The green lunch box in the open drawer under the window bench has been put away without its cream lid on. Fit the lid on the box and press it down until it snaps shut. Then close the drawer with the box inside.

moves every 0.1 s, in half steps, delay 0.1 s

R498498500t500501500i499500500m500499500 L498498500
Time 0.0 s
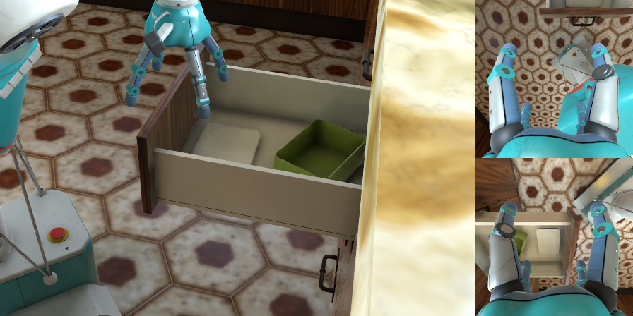C538 R483601420499600499448500585126t500427623i572500623m500572623r428500623e456540354 L457559508500600500552500414126t500573623i573500623m500427623r427500623e404523554

Rt500503500i498500500m500496501
Rt500520506i498500500m500483505
Rt500527506i498500500m500483504
Rt500528505m500484504
Rt500532499m500489501
Rt500533494m500492500
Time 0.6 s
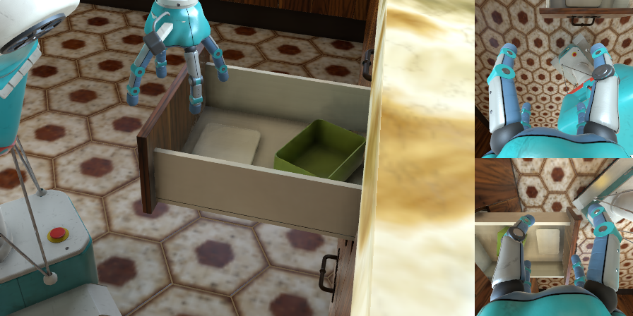C538 R483601420499600499448500585085t500456629i569500624m500555628r428500623e456540354 L457559508500600500552500414126t500573623i573500623m500427623r427500623e404523554

R500496498t500532490m500494500
Rt500530484m500494499
Rt500527480m500495499
Rt500523477m500495499
Rt500518480m500495499
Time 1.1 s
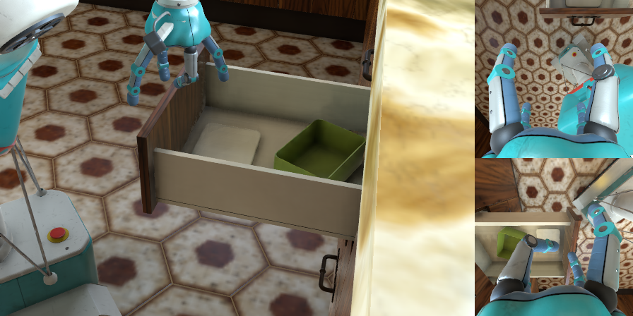C538 R483601420499600499448500585026t500505610i569500623m500545627r428500623e456540354 L457559508500600500552500414126t500573623i573500623m500427623r427500623e404523554

Rt500514484m500495499
Rt500510489m500495498
R498498500m500496498
R500498504502502500500t500502495m500496498
R512502523506514502500t500500496m500497498
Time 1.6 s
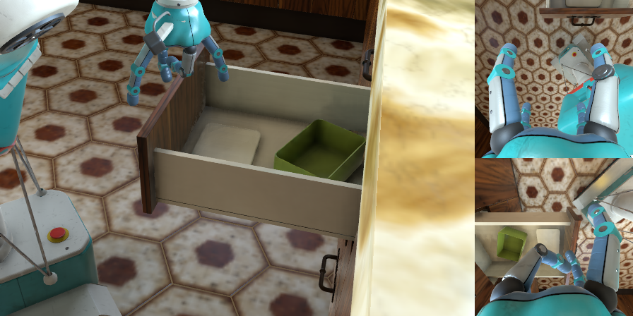C538 R483601420499600499448500586001t500523589i569500623m500538625r428500623e456540354 L457559508500600500552500414126t500573623i573500623m500427623r427500623e404523554

R525508542510526503500t500500497 L500496498
R529510548512530505500m500499499e561538512
R527508544514528505500e529500522
R525506548514528503500e508466536
R528508554514532501500e505456546
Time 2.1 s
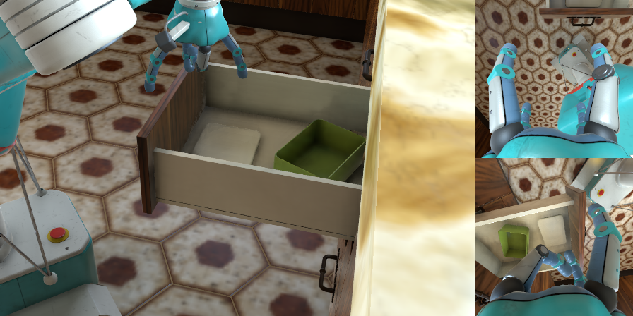C538 R490603431496599510469490594000t500523585i569500623m500535623r428500623e466545358 L457559508500600500552500414126t500573623i573500623m500427623r427500623e404523554

R532512558516534501500e505458550
R532510558516534503500
R530510556516534501500
R532510556516534499500e519488539
R529512552516534499500e524504529
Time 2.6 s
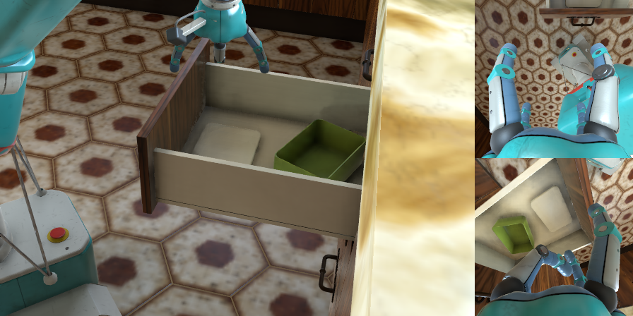C538 R498607447500597523500477597000t500523585i569500623m500535623r428500623e468533371 L457559508500600500552500414126t500573623i573500623m500427623r427500623e404523554

R527518548516532499500e526510522
R521530539514526497500e527514520
R514548527510516497500e527516522
R507570516504508500500e532522524
R502588506502504500500e536528524
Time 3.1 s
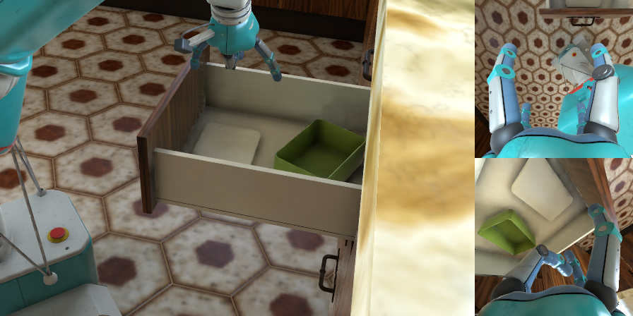C538 R504617458508594533521467592000t500523585i569500623m500535623r428500623e474535379 L457559508500600500552500414126t500573623i573500623m500427623r427500623e404523554

R500586500e533532520
R498570498e529532512
R498544498e520528507 L498498500
R500516498
hold
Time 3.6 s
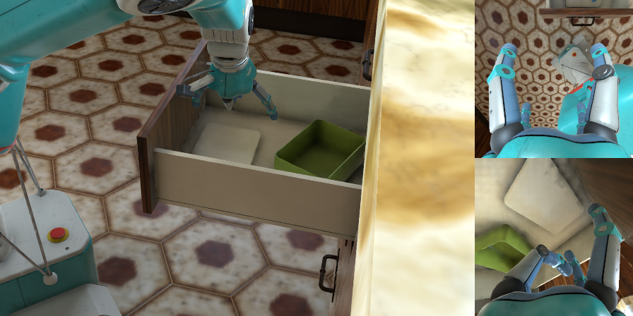C538 R504635459508594533522466591000t500523585i569500623m500535623r428500623e482543384 L457559508500600500552500414126t500573623i573500623m500427623r427500623e404523554

hold
hold
hold
hold
R498494498
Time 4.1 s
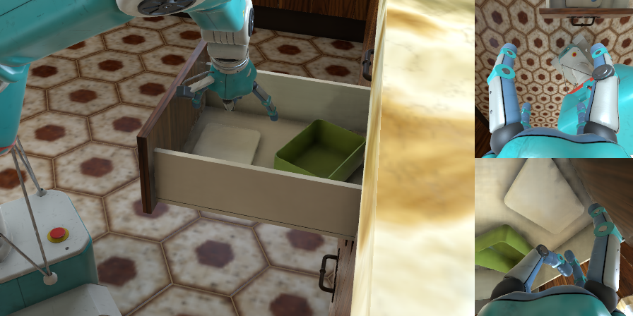C538 R504635459508594533522466591000t500523585i569500623m500535623r428500623e483544384 L457559508500600500552500414126t500573623i573500623m500427623r427500623e404523554

hold
hold
R498502500
R494520500e509508507
R488540499e515520511
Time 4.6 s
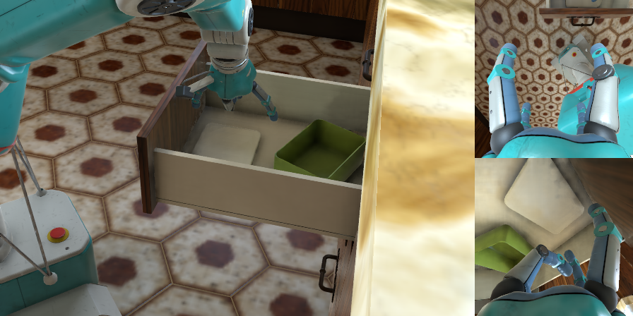C538 R504635459508594533522466591000t500523585i569500623m500535623r428500623e482543384 L457559508500600500552500414126t500573623i573500623m500427623r427500623e404523554

R484556501e521528515
R482564501500498500500e524530523
R486558501e522528523
R492550499e517526517
R496540500e515526513
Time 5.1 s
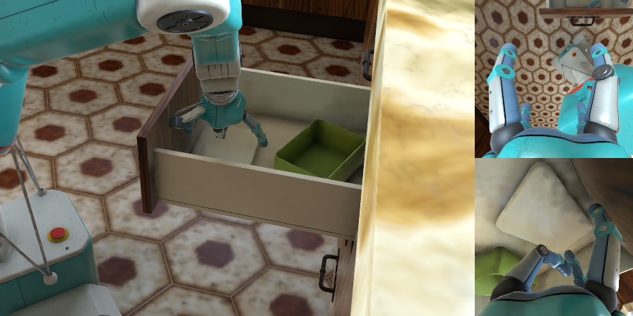C538 R501651459508594533522466592000t500523585i569500623m500535623r428500623e488550388 L457559508500600500552500414126t500573623i573500623m500427623r427500623e404523554

R498532500e511516515
R498516500
hold
hold
R500496498
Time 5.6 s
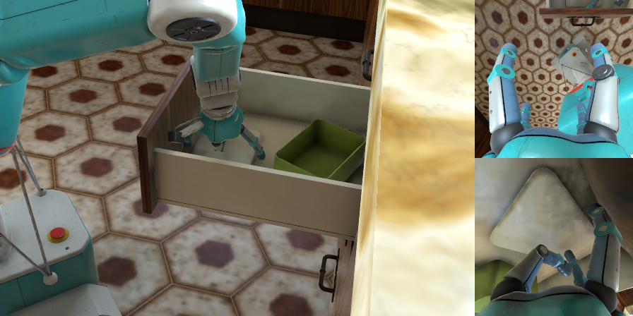C538 R500657459508594533522466592000t500523585i569500623m500535623r428500623e490554392 L457559508500600500552500414126t500573623i573500623m500427623r427500623e404523554

hold
hold
R500502500
R500506500
R498508500
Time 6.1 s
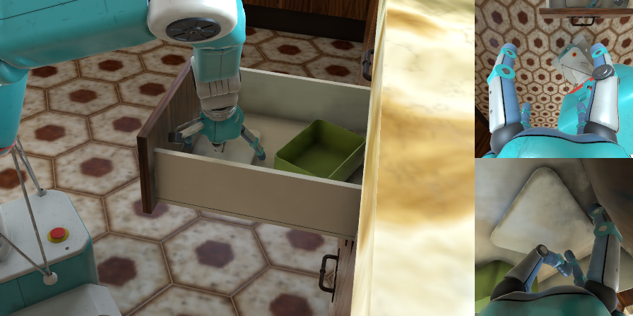C538 R500658459508594533522466592000t500523585i569500623m500535623r428500623e490554392 L457559508500600500552500414126t500573623i573500623m500427623r427500623e404523554

R498508498
R498508498
R500508500
R500506500
R500496500
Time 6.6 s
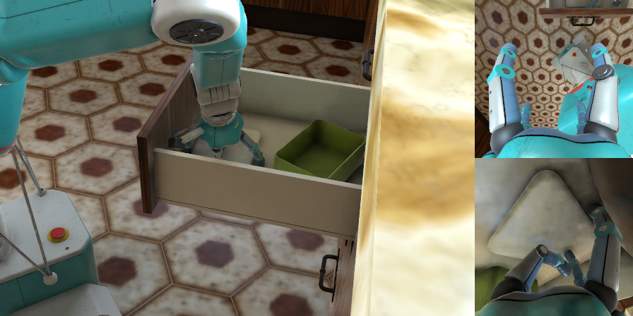C538 R500660459508594533522466592000t500523585i570500623m500535623r428500623e491555393 L457559508500600500552500414126t500573623i573500623m500427623r427500623e404523554

R500496498
hold
hold
hold
hold
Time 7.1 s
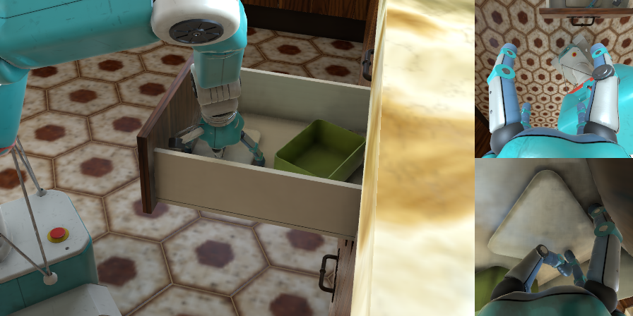C538 R500660459508594533522466592000t500523585i570500623m500535623r428500623e491555393 L457559508500600500552500414126t500573623i573500623m500427623r427500623e404523554

hold
R498496500
R498494500
hold
hold
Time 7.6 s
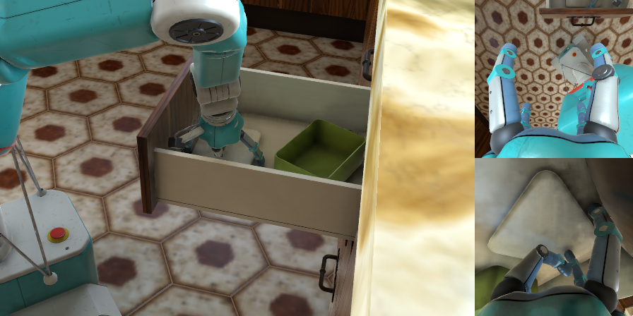C538 R500660459508594533522466592000t500523585i569500623m500535623r428500623e491555393 L457559508500600500552500414126t500573623i573500623m500427623r427500623e404523554

hold
Ri493500501r503500500
Ri485500504r513500504
Ri485500503r513500504
Ri485500502r513500503
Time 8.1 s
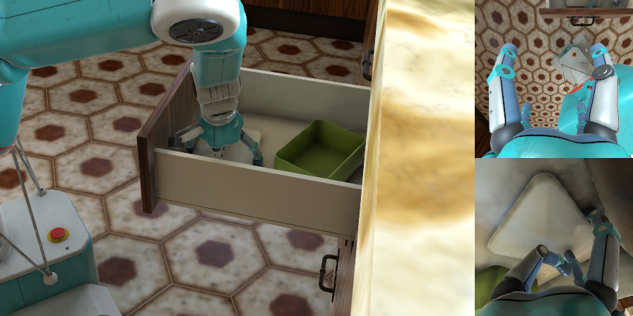C538 R500660459508594533522466592000t500523585i563500625m500535623r434500625e491555393 L457559508500600500552500414126t500573623i573500623m500427623r427500623e404523554

Ri483500502r512500502
Ri483500502r513500502
Ri483500502
hold
Rt500500498
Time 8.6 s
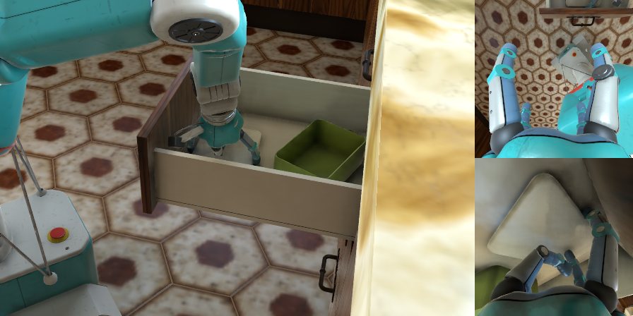C538 R500660459507594533522466591000t500523585i562500625m500535623r436500625e491555393 L457559508500600500552500414126t500573623i573500623m500427623r427500623e404523554

hold
hold
R504478498
R506454498
R510432497
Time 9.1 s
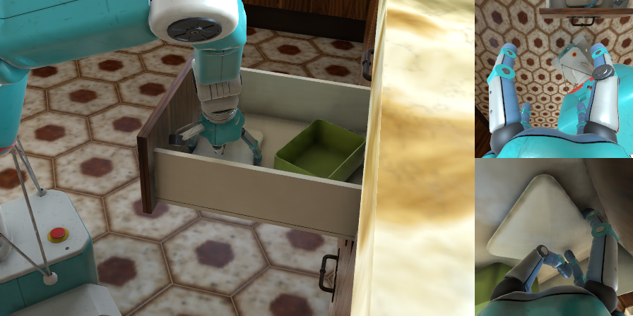C538 R501657458508594533522466591000t500523583i561500625m500535623r435500625e490554392 L457559508500600500552500414126t500573623i573500623m500427623r427500623e404523554

R518422493
R537424486500506500500
R555436478500514500500
R572462473500522500500
R586486468502526500500
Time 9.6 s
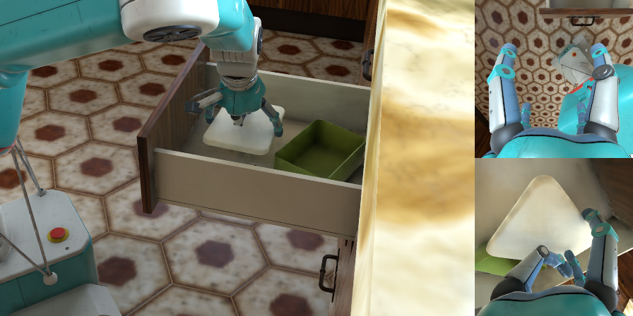C538 R510640455510594533528466590000t500523583i561500625m500535623r435500625e485550381 L457559508500600500552500414126t500573623i573500623m500427623r427500623e404523554

R590500464504530500500
R590502462508530499500
R586502464510528499500
R580502469512526499500
R565502476512522499500
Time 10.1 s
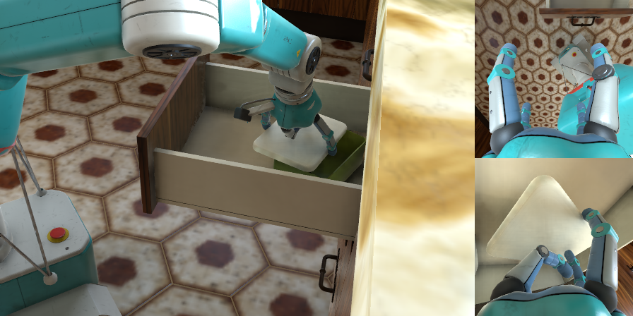C538 R534640446518592535550461577000t500523583i561500625m500535623r435500625e486553379 L457559508500600500552500414126t500573623i573500623m500427623r427500623e404523554

R545500481508516499500
R523498488504508500500
R508496497
hold
R498496500500500498500
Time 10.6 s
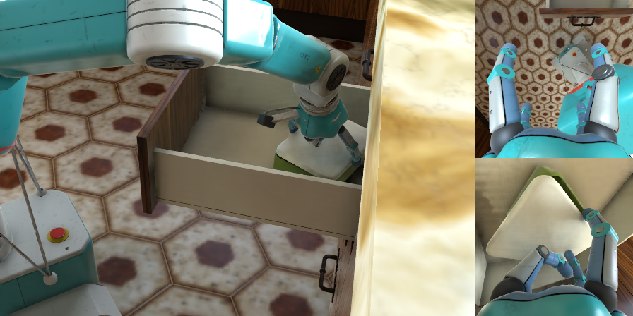C538 R543641444521590538558458570000t500523583i561500625m500535623r435500625e487556379 L457559508500600500552500414126t500573623i573500623m500427623r427500623e404523554

hold
hold
R498498498
R498502498504500498500
R498506498508500495500
R498508498
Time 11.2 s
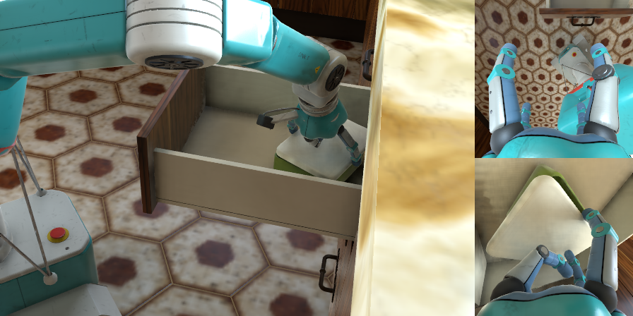C538 R543641443522590538557456570000t500523583i561500625m500535623r435500625e487556379 L457559508500600500552500414126t500573623i573500623m500427623r427500623e404523554

R500508500
R500508500
R500506500
R498506500
R498506500
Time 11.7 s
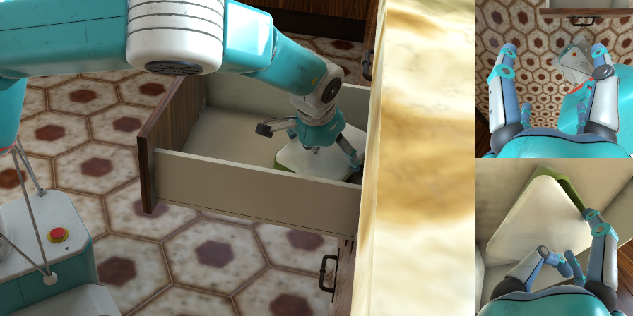C538 R543644443523588540556454568000t500523583i561500625m500535623r435500625e487558378 L457559508500600500552500414126t500573623i573500623m500427623r427500623e404523554

R498504498
R500502498
R500504498e503498508
R498496500
hold
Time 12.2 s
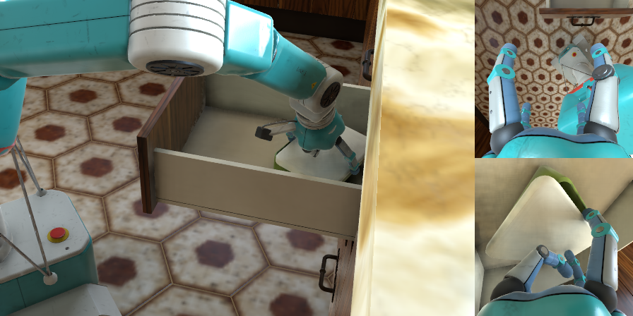C538 R543646444523588541556454568000t500523583i561500625m500535623r435500625e488558379 L457559508500600500552500414126t500573623i573500623m500427623r427500623e404523554

R500498498
hold
hold
hold
R502496502
R505494508
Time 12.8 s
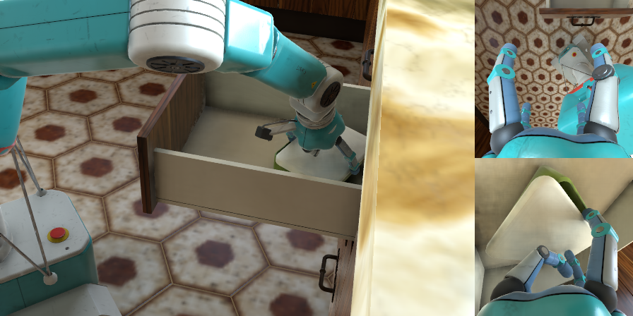C538 R543645443523588541556454568000t500523583i561500625m500535623r435500625e488557379 L457559508500600500552500414126t500573623i573500623m500427623r427500623e404523554

R511494517
R514494523
R504496524
R487496519
R479496515
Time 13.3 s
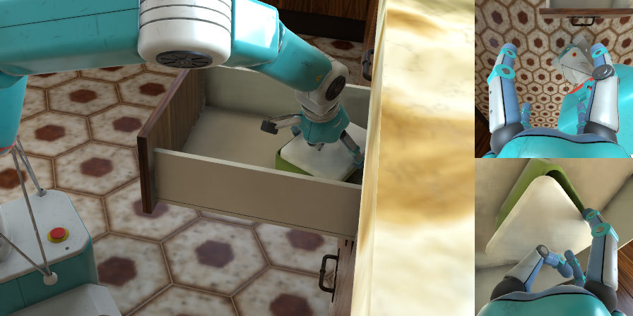C538 R545645448523589540557454568000t500523583i561500625m500535623r435500625e489558384 L457559508500600500552500414126t500573623i573500623m500427623r427500623e404523554

R481496515
R491498511
R497496508498498500500e502502506
R500498502494498498500e502502506
R500500502492500497500
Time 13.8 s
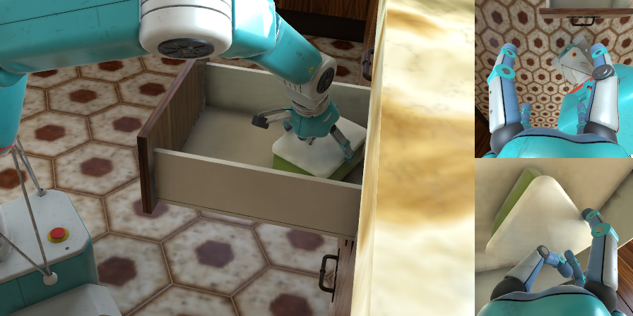C538 R542645451523589540556454569000t500523583i561500625m500535623r435500625e489556386 L457559508500600500552500414126t500573623i573500623m500427623r427500623e404523554

R498500502492500497500
R498500500492500499500
R498502498
hold
hold
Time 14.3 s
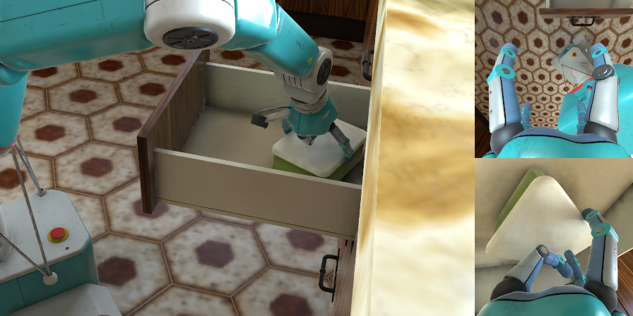C538 R542646451525591534555458572000t500523583i561500625m500535623r435500625e490555389 L457559508500600500552500414126t500573623i573500623m500427623r427500623e404523554

R500498500500500498500
hold
hold
hold
R498502498
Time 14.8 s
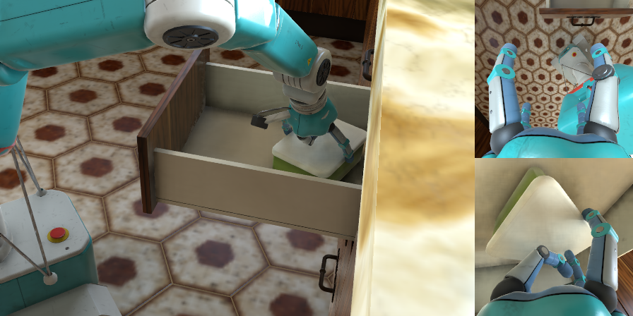C538 R542646451525591534555458572000t500523583i561500625m500535623r435500625e490555389 L457559508500600500552500414126t500573623i573500623m500427623r427500623e404523554

R498508498
R500512498
R500514498
R498516498
R498516498
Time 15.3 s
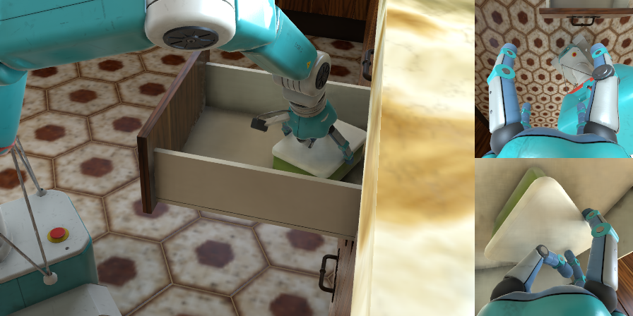C538 R542648452526590534555457572000t500523583i560500625m500535623r434500625e490555390 L457559508500600500552500414126t500573623i573500623m500427623r427500623e404523554

R498516498
R498518496t500500502
R498518496t500499500m500499501
R498520496m500499502
R498522496t500500499i484500502m500497503
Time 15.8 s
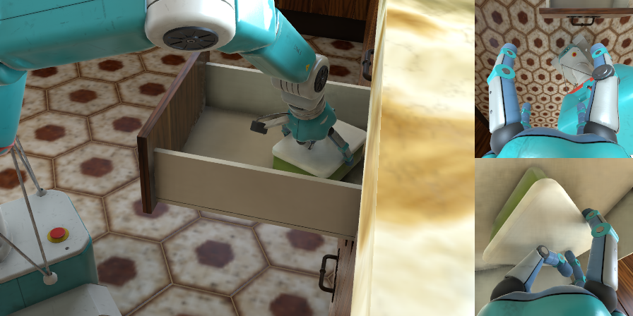C538 R542649452527590535554456571000t500523584i560500625m500535622r434500625e490556390 L457559508500600500552500414126t500573623i573500623m500427623r427500623e404523554

Ri483500502m500496503
R498522496m500495503
hold
hold
R496516496
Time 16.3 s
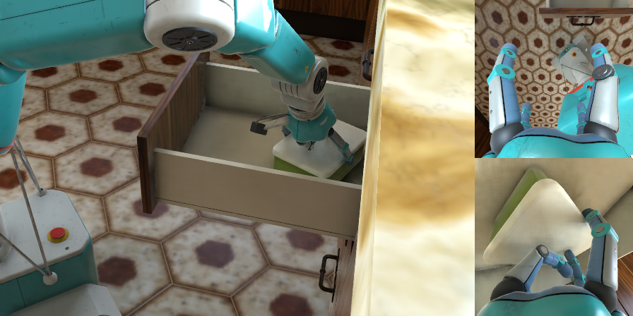C538 R542648452528589537554454571000t500523583i560500625m500535624r434500625e490556390 L456559508500600500552500414126t500573623i573500623m500427623r427500623e404523554

R496506496
R498500496
R498492496
R498486496
R498482498m500505498
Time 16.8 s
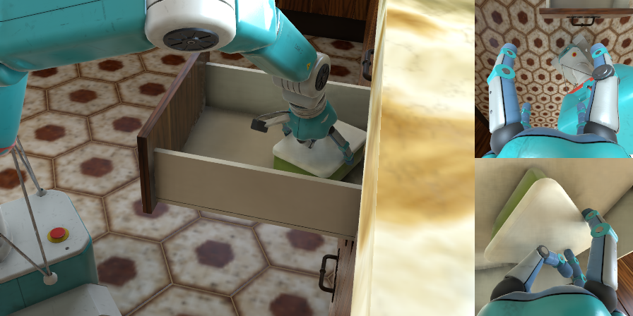C538 R542647451526590535555456572000t500523583i560500626m500534626r434500625e490556389 L457559508500600500552500414126t500573623i573500623m500427623r427500623e404523554

R498484500m500507498
Rt500500501m500507498
Rm500500498
Rm500497499
R498498498t500500501m500496500
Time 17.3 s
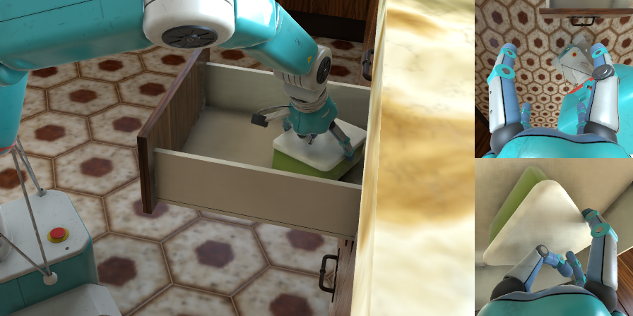C538 R542645451525591534555458572001t500523584i560500626m500538623r434500625e489555389 L457559508500600500552500414126t500573623i573500623m500427623r427500623e404523554

R498502498
R500508500
R500510500
R498508500
R498504500
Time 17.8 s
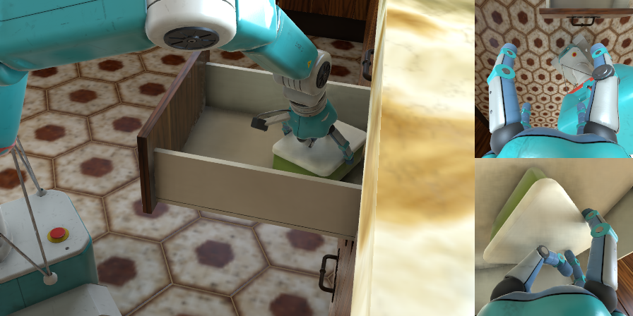C538 R542648451525591534555458572000t500523585i560500626m500535623r434500625e490555389 L457559508500600500552500414126t500573623i573500623m500427623r427500623e404523554

hold
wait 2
Ri501500501m500513500r498500501
Ri499500502m500514500r501500502
Ri496500502m500513499
Ri497500502m500503500r500500501
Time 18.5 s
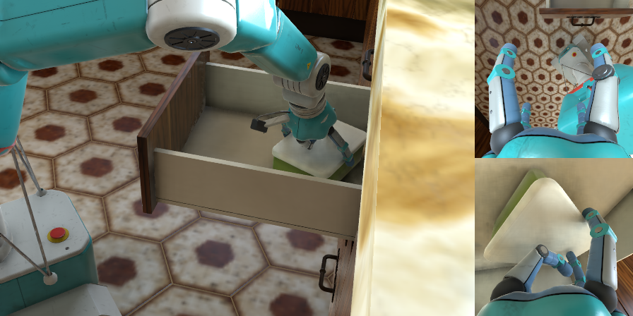C538 R542648451525591534555457572006t500523585i562500626m500543624r432500625e490556390 L457559508500600500552500414126t500573623i573500623m500427623r427500623e404523554

Rt500500499i499500501m500498500r497500499
Ri501500500m500496500r494500497
hold
Ri510500497m500498500r497500499
Ri509500497
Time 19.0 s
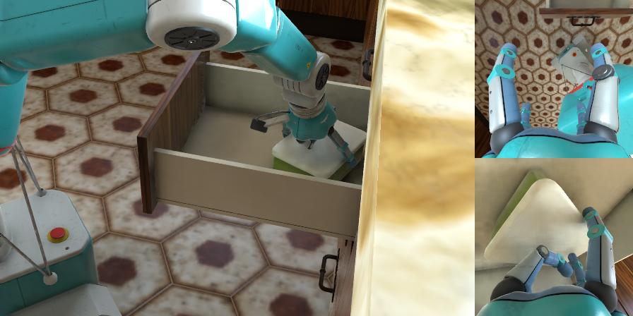C538 R542648451525591534555458572008t500523584i562500627m500545623r427500624e490556390 L457559508500600500552500414126t500573623i573500623m500427623r427500623e404523554

Rt500500501i510500497
Ri506500497r500500499
Rm500501500
R498494500
R488478501
